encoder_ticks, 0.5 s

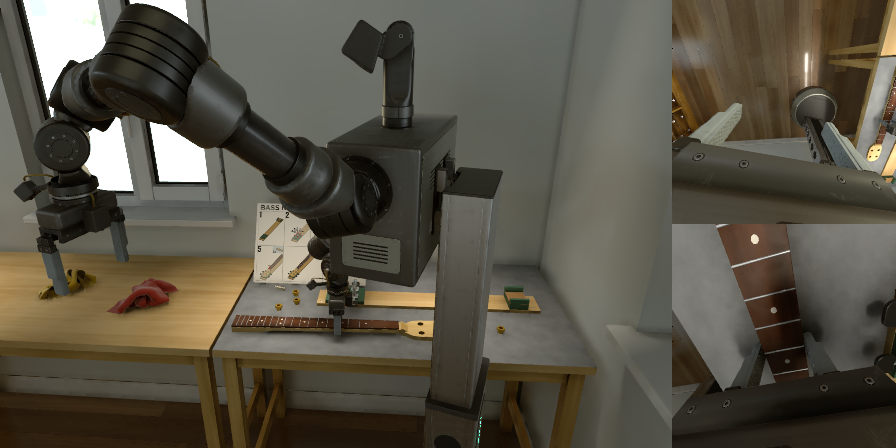R joints 52 33 -111 109 -57 -43 -40, 288 -220 819, 0 0 -100, 32 -95 0, 51. L joints -17 133 18 111 -69 35 132, 418 476 1332, 0 0 -100, 0 -100 0, 110. Torso joints 926. Base. Camera -228 969 1692, 37 -85 -38, -92 -39 -2
2641,2426,784,3287,1400,1560,1594,51,1850,3557,2258,3314,1263,2451,3548,110,926,0,0,2048

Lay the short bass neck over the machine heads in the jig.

2644,2426,784,3292,1393,1559,1602,38,1850,3557,2258,3314,1263,2451,3547,110,926,0,0,2048
